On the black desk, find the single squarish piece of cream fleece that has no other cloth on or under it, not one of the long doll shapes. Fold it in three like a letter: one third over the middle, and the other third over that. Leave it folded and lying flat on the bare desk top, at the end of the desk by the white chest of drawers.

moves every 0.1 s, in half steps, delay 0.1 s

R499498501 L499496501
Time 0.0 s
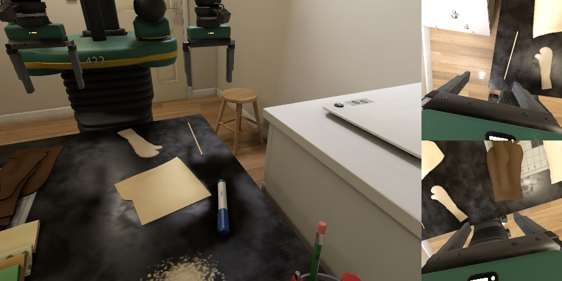C531 R399552405500600500403500475110e365432454 L499556428500600500403500475110e464434473

B500504500
B499516500
B497531500
B496544499
B496553499
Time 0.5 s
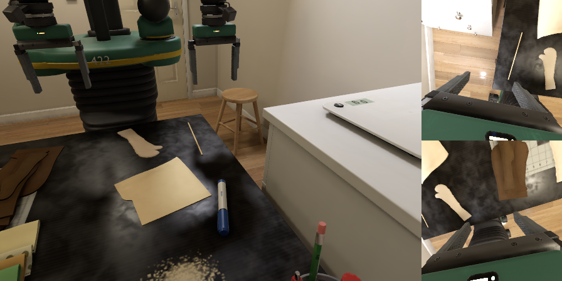C531 R405552407501600501403501475110e371432456 L505555430501600500403501475110e470434476

B496557500
B496555500
B496549500
B497539500
B498525500
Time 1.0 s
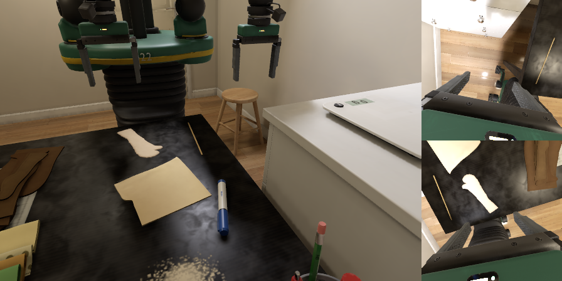C531 R438552418499600500403499475110e403432466 L538556441499600500403499475110e502434486

B500511500
B508503500
B522504500
B536508500
B546511500
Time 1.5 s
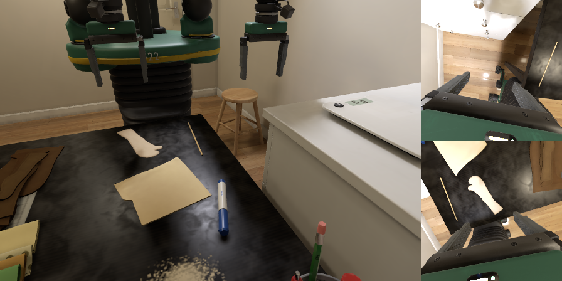C531 R441551411501600500403501476110e408432459 L541555434501600500403501476110e508434479

B549511500
L507502502 B545510500
B534507500
B518504500
hold
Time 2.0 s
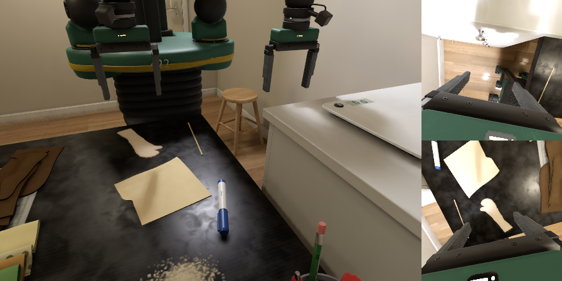C531 R453552391499600501403500475110e418432441 L553557414499600501403500475110e518434461

hold
hold
hold
hold
hold
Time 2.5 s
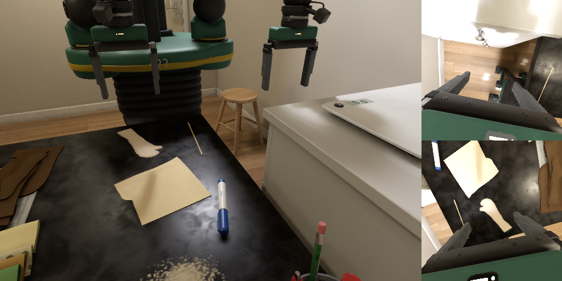C531 R452552392500600500403500476110e418432441 L552556415500600500403500475110e517434461

hold
hold
hold
hold
R516506485500496500460 L473504484494520503470
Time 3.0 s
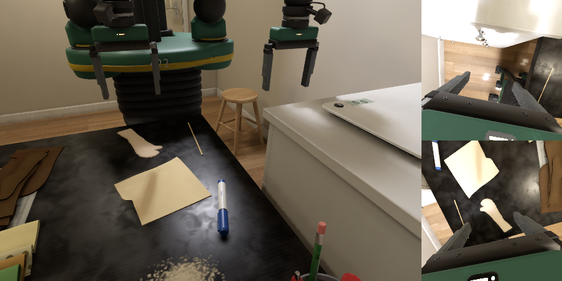C531 R452552392500600500403500475110e418432441 L552556415500600500403500475110e518434461

R536516468500490500460 L443512466487542504500
R555528450500486500460 L416518447481562507500
R565534440499484499460 L398522437476574509500
R571540438499482499460 L390524434474580511500
R571542438499480499468 L388524436474582511500
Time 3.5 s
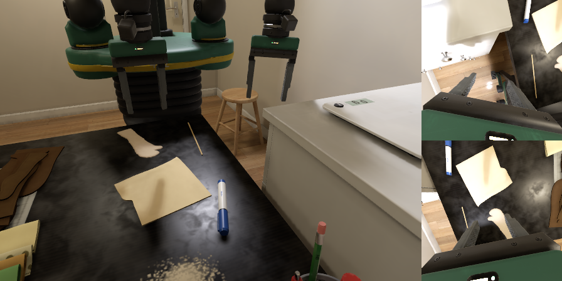C531 R466560379499600501407500464051e429441427 L531562401490599486405494531080e518435459

R568546438499482499500 L387524434474582511500
R566552439499482499500 L388524436474580511500
R561562445497482497500 L403518446477568511500
R552570453497482497500 L424512459481552510500
R536566468497488497500 L457504478489530505500
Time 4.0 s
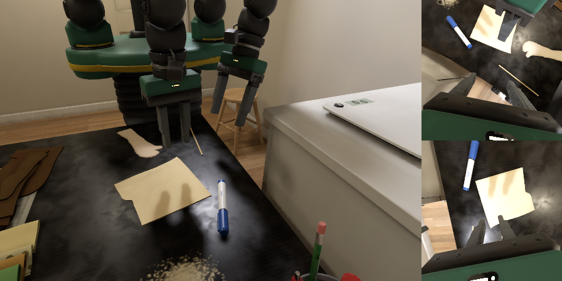C531 R481573366499600501413500450034e440455414 L507567387472594481440498580080e526441451

R520556483499494499500 L482500493
R507532493
hold
hold
hold
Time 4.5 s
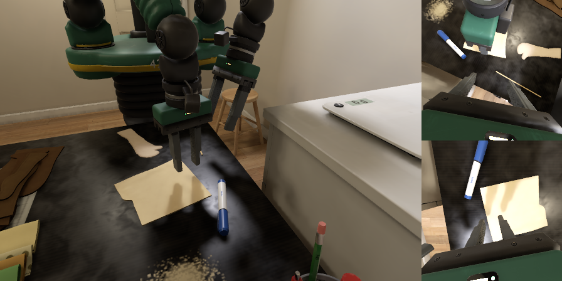C531 R486583362500600501415500447034e445466408 L504568385469593480447500585080e529444448

hold
hold
R497494503 L499494501
hold
hold
hold
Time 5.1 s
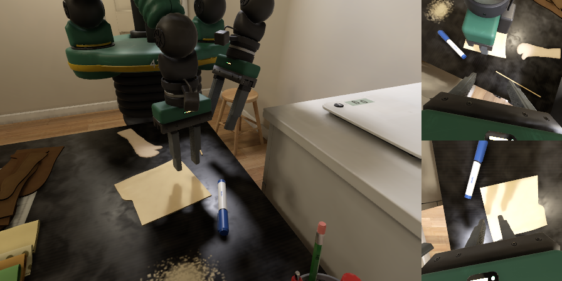C531 R485583362500600500415500447034e445465408 L504568385468593480447500585080e529444449

hold
R499500501
R501504501
R503508503
R503508503
R503508503
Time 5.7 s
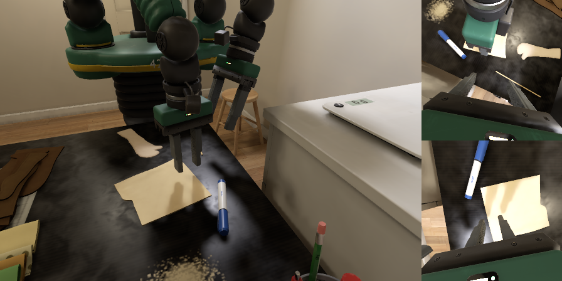C531 R486585362500600500415500447034e446467408 L504568385468593480447500585080e529444449

R503508503
R501508501
R503508500499500499500
R503508500
R501508501
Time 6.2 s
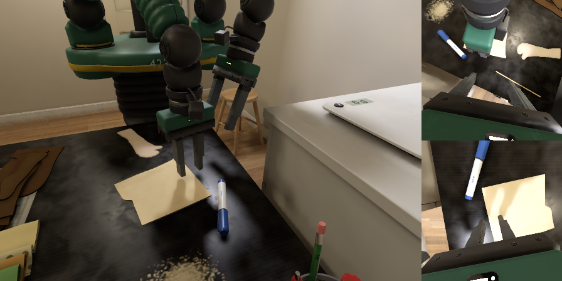C531 R487588362500600500415500447034e447469407 L504568385468593480447500585080e529444449

R499508501
R499508501
R499508501
R499508501
R499510501
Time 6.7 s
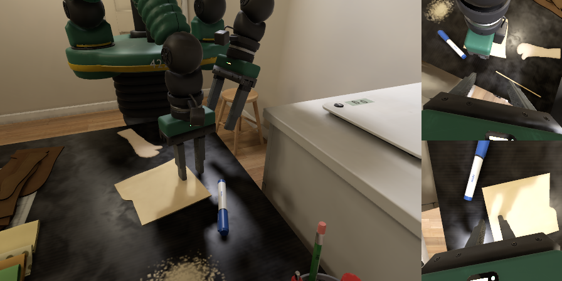C531 R488591362500600500415500447034e447471406 L504568385468593480447500585080e529444449

R499496501
hold
hold
hold
hold
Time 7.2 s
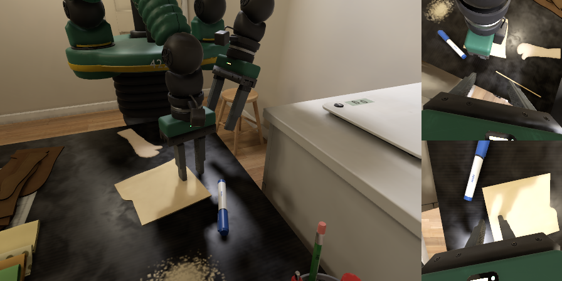C531 R488590363500600500415500447034e448470407 L504568385468593480447500585080e529444449

hold
R497502500
R497504500
hold
hold
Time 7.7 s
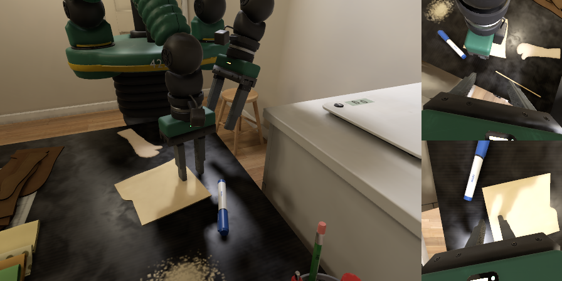C531 R488591362500600500415500447033e448471406 L504568385469593480447500585080e529444449

hold
R497504500500500500497
hold
R499502501500500500497
hold
R500504503501498499497
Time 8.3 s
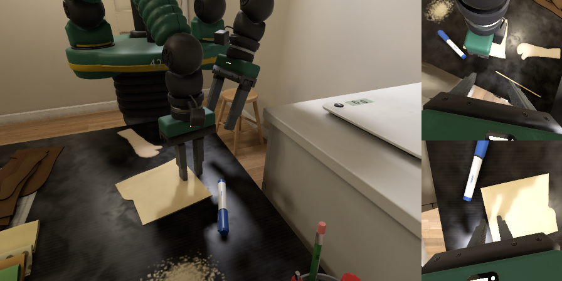C531 R488591362500600499415499447028e448471406 L504568385469593480447500585080e529444449

hold
R499502504501500499497
hold
R500504503500500500497
hold
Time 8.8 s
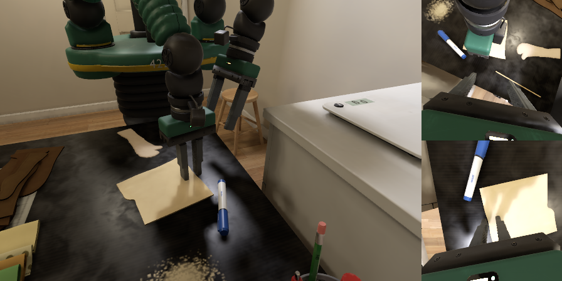C531 R488591362500600500415500447022e448471406 L504568385469593480447500585080e529444449

R499502504501500499497
R497502503501500499500
R497504503501500499497
hold
R500504503500500500497
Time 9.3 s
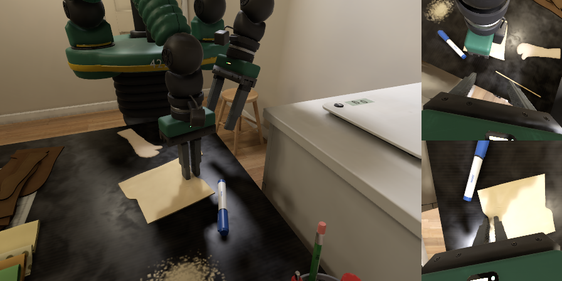C531 R488591362500600500415500447014e448471406 L504568385469593480447500585080e529444449

hold
R500504503500500500497
hold
R499504504501500499497
hold
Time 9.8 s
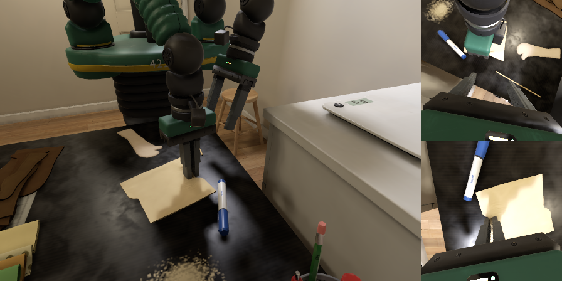C531 R488591362500600499415499447008e448471407 L504568385469593480447500585080e529444449

hold
hold
R497496503
R496484501
R493470498504498496500 L497502497497500503500
R487458496510498485500 L495512489496500507500
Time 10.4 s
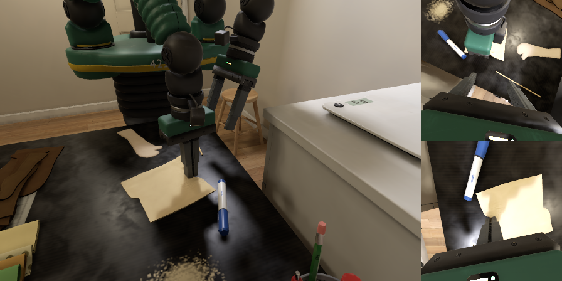C531 R487589362500600500415500447003e446469406 L504568385468593480447500585080e529444449

R479458493516500476500 L482520473494500508500
R471462484520500469500 L464522454
R466474480525500462500 L449520438
R465486478528500457500 L441518432
R466498480528500457500 L435520429
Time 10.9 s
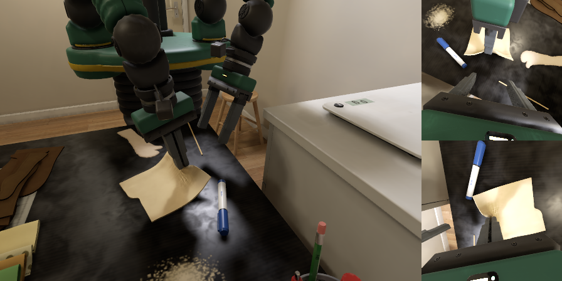C531 R482581359521597514418525448003e429466398 L498573376464591478447500585080e531450440

R471510484522500462500 L431522431
R478516488520500466500 L431524439
R485516493522500465500 L439524451
R490514496519500471500 L451524464
R494512500 L460522472
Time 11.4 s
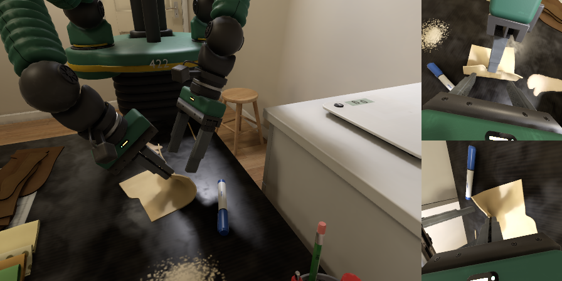C531 R476584355551580533433561457003e409482387 L481580359464591478447500585080e520460426

R499510501 L469522482
R500506503 L482522490
R500504503 L493516496
L497508500
hold
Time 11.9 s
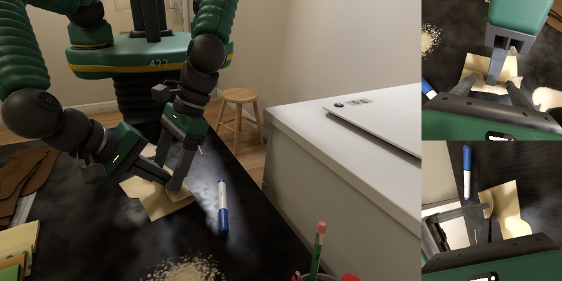C531 R475587354556575536437567460003e406488385 L474586354464591478447500585080e515466420

hold
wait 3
R501498501 L501496501
R503498503
hold
hold
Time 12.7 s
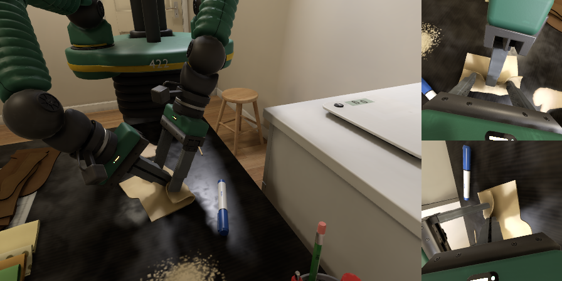C531 R475587354556575536437566460003e406488385 L474586354465591477447500585080e515466420

hold
R500496503500502497510 L501498504501498501509
L501500504
R497490500 L501502504
R494482497 L500502503
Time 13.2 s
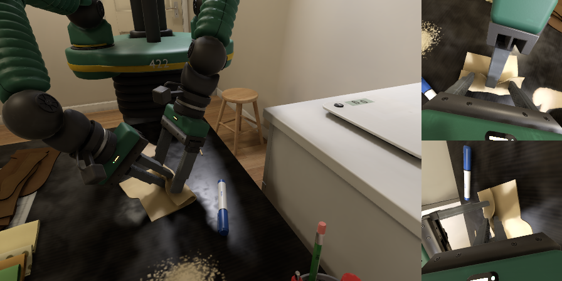C531 R475586354557574536438567460013e405488385 L474587354464591478446499584089e516467420

R486472494497500503500
R480466491493498504500
R485472493483482494500
R492480497472462482500
R494484497458444471500
